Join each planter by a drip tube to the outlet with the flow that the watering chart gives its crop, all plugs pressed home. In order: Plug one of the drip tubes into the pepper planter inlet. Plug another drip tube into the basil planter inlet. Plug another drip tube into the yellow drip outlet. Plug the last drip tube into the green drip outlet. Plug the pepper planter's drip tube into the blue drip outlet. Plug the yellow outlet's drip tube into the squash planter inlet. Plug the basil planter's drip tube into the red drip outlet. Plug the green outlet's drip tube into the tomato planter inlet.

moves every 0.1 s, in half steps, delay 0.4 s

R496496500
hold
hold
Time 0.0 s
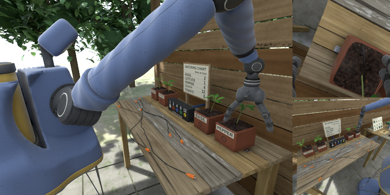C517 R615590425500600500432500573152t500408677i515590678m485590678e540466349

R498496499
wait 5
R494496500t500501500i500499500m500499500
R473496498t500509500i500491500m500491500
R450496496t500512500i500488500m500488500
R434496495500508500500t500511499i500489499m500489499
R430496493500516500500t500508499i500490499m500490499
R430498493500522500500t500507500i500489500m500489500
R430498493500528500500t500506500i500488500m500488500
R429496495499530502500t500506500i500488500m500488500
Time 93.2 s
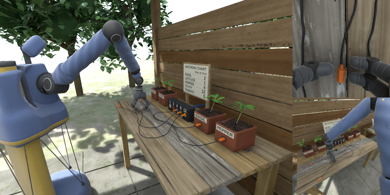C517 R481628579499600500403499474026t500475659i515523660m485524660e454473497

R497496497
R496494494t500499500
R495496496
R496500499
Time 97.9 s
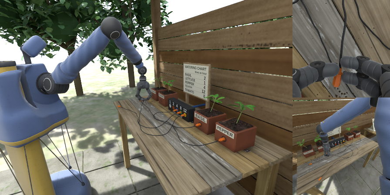C517 R490607589499600499404500528002t500485658i515508659m485511660e450467499

R528504527500536500500
R529508526500536500500
R530512524500536500500
R528514521500536500500i500499500
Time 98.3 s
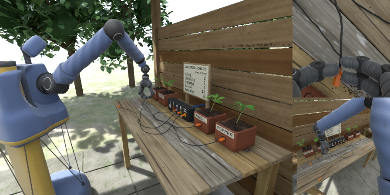C517 R496605595499600499414500552002t500485658i515508659m485511660e453469505

R527518519501536498500
R525520518501534498500
R527524514500530500500
R527524514500524500500
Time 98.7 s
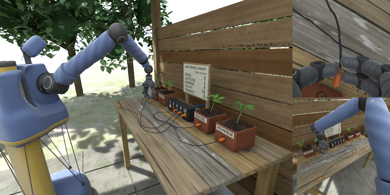C517 R503609601498600499434499575002t500485658i515507659m485511660e458474512

R524524511
R521522508501504498500t500503498
R511512504
hold
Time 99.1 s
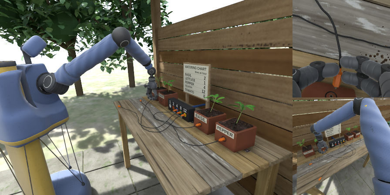C517 R509614605498600499452500588001t500485658i515507659m485511660e461479517

Rt500503499
hold
hold
hold
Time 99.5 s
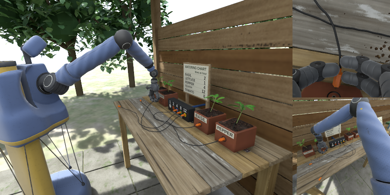C517 R513618606498600499453500588001t500486658i515507659m485511661e463481520

hold
R499496497
hold
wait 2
R509502505500502500500
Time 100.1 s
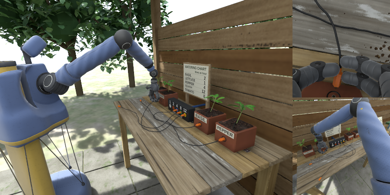C517 R513618606498600499453500588001t500486658i515507659m485511661e463481520

R520506509
R522504510
R516500508
R513496505
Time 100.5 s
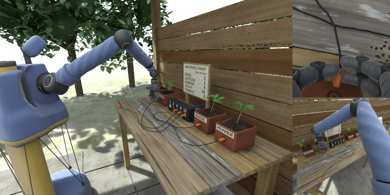C517 R513618606498600499453500588001t500486658i515507659m485511661e463482520

R509494503
R509496503
R509496503
R511496504m500495498
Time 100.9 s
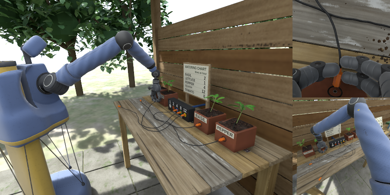C517 R517619608498600499454500589001t500486658i515507659m485511661e463483524

R512496507
R516496508
R518496509
hold
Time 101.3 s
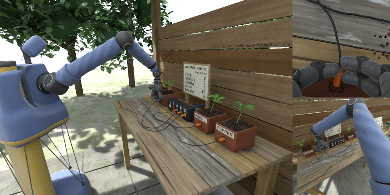C517 R519619608498600499454500589001t500486658i515507659m485512661e464483526

hold
R506496502500500500500
R498496499t500500499i500503500m500499498
Rt500494500i500511501m500506499
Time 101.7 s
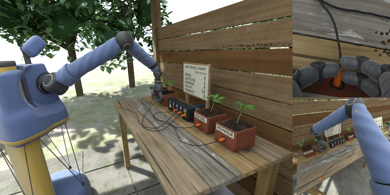C517 R521619609498600499454500589001t500486658i515507659m485511661e464483527

R498496499t500490501i500515501m500511499
Rt500489501i500513500m500511500
R494492498t500492501i500508500
R491480497t500497500
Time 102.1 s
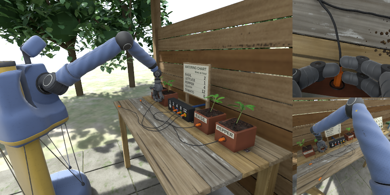C517 R521619609498600499455500589002t500485658i515508659m485512660e464483527

R487468495
R479456492t500501500
R470454489500498500500e488476487
R461458485500492500500
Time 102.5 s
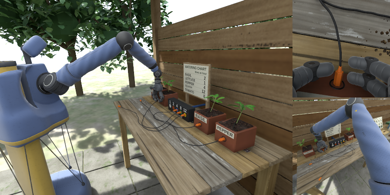C517 R521619609498600499454500589025t500475659i515522660m485522660e464483527

R454466485500482500500
R450478490500472500500
R448486498500466500500
R446490512500464500500
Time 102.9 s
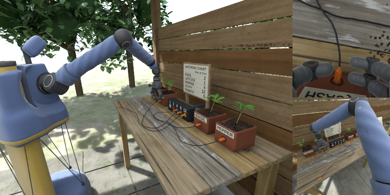C517 R516611607498600500453500588026t500475659i515523660m485523660e460477521

R450492526500464500500
R456494537500464500500
R461496541500464500500
R464496544500464500500
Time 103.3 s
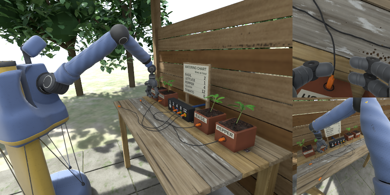C517 R508607606499600500439500579026t500475659i515523660m485523660e458473517

R466496545500464500500
R468496546502464501500
R467496548502462501500
R468498546502464501500
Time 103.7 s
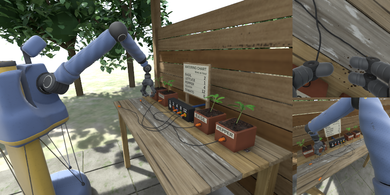C517 R499607613500600499420500560026t500475659i515523660m485523660e455469523

R468498546502464501500e501506539
R468502546502464501500e510520531
R471504545502464501500e511520534
R470508546502464501500e510522536
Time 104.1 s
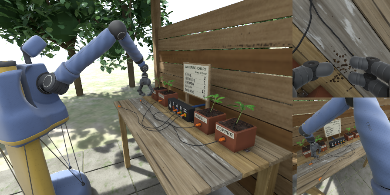C517 R492607624500600499406500534026t500475659i515523660m485523660e452465535

R468510546503462499500e515528533
R469514544501462498500e519538528
R471514543502464501500e519538530
R473518539502470501500e510528536
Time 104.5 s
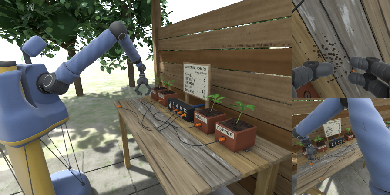C517 R486608634499600499400499508026t500475659i515523660m485523660e453467542

R475518533502478501500e503516537
R482510521500488500500e503510527
Re505508510
hold
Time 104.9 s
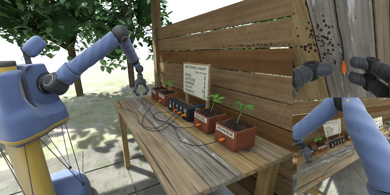C517 R481611642500600499401500484026t500475659i515523660m485523660e455472547

hold
R498514493
R498534489
R499546487
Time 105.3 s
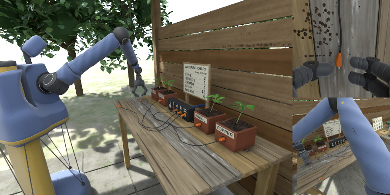C517 R477614647500600499403500474026t500475659i515523660m485523660e456473551

R498546489503502499500
R496540492
R496534494
R498524499
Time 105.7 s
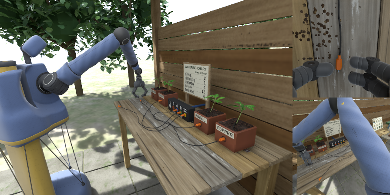C517 R477618646500600499403500474026t500475659i515523660m485523660e457475551

R497514501
hold
hold
Rt500504500i500496500m500496500
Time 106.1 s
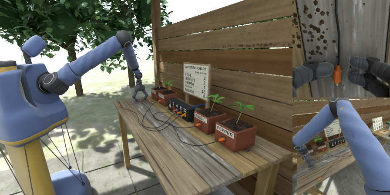C517 R477628644500600500403500475026t500475659i515523660m485523660e459480552

Rt500505500i500495500m500495500
Rm500495500
Rt500503500i500495500m500495500
Rt500503500i500495500m500495500
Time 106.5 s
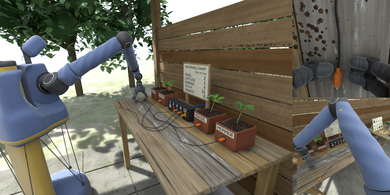C517 R477629644500600501403500475024t500476658i515523660m485523660e460481552

Rm500495500
Rt500503500i500495500m500495500
Rt500503500i500495500m500495500
Rt500504500m500495500
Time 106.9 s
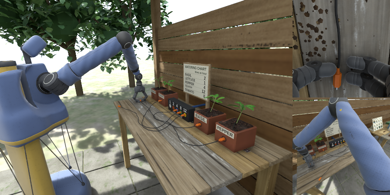C517 R477629644500600500403500475013t500481658i515517660m485516660e460481552

Rt500499500i500495500m500500501
Ri500495500m500501500
Rt500503498i500498499m500497498
Rm500497499
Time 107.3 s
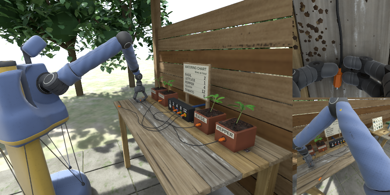C517 R477629644500600500403500475006t500484658i515512660m485512660e460481552

Rt500504499
hold
R498496499m500497499
R498492499t500503499
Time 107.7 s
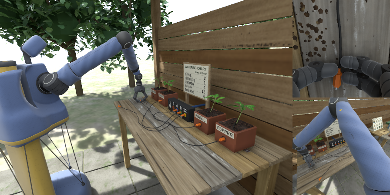C517 R477629644500600500403500475003t500484658i515508659m485511660e460481552

R498486499
R496480499
R496474499
R498466499
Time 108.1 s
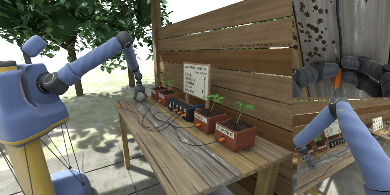C517 R477629644500600501403500475003t500485658i515509659m485511660e460481552

R498464499
R498476499
R498488499
hold
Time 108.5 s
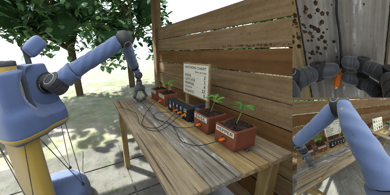C517 R477624644500600501403500475002t500485658i515509659m485511660e459478551

hold
R502476488500508500500
R508454473499518497500
R517436453499528497500
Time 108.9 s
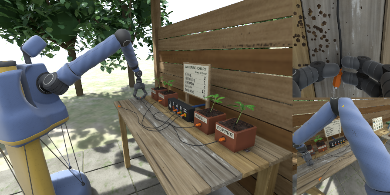C517 R478622644500600501403500475002t500485658i515509659m485511660e458477550

R525434439499534497500
R533444423499536497500
R540458410499536497500
R542476403499536497500
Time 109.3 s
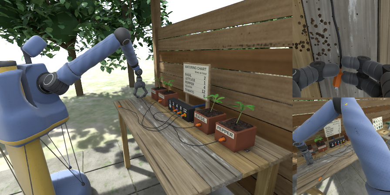C517 R480614639501600500401501487002t500485658i515509659m485511660e458474543

R543490401497536497500
R544498399497536497500
R544498399497536497500
R544498399496536499500
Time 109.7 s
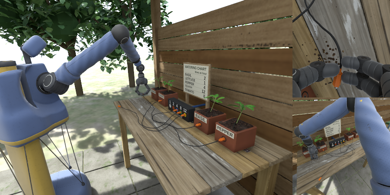C517 R488605621503600500401503513002t500486658i515509659m485511660e459474523

R544496397494538498500
R544496397495538496500
R544496399495536496500e488504445
R544498397494536498500e483496453
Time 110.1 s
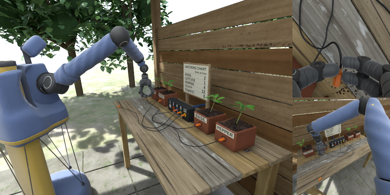C517 R498605600504600499408504538002t500486658i515509659m485511660e460479504

R546496398494536498500e486502452
R544498399496536499500e485496460
R547498400497538497500e480480473
R553510409495538496500e492496486
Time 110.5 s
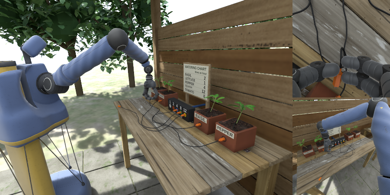C517 R507605579504600496421506561002t500486658i515509659m485511660e457482490

R563524423494536498500e510522495
R562540453496530499500
R556546480496524499500
R541542498
